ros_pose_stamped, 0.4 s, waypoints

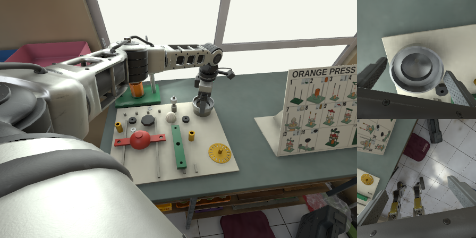R 505 -212 407, 0 0 -100, 0 -100 0, 110. L 568 321 63, 0 0 -100, -88 -47 0, 105. Base. Head 41 48. Camera 99 52 538, 50 44 -74, 66 -75 0
right_pose: {position: {x: 0.5046, y: -0.2120, z: 0.4067}, orientation: {x: -1.000, y: 0.000, z: -0.001, w: 0.001}}
right_gripper: {position: 0.1100}
left_pose: {position: {x: 0.5680, y: 0.3211, z: 0.0625}, orientation: {x: 0.858, y: -0.513, z: 0.001, w: 0.000}}
left_gripper: {position: 0.1048}
base: {forward: 0.0000, left: 0.0000, turn_left: 0.000}
head: {pan: 0.722, tilt: 0.837}

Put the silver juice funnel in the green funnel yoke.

left_pose: {position: {x: 0.5684, y: 0.3212, z: 0.0563}, orientation: {x: 0.858, y: -0.513, z: 0.002, w: -0.001}}
base: {forward: 0.0000, left: 0.0001, turn_left: 0.000}
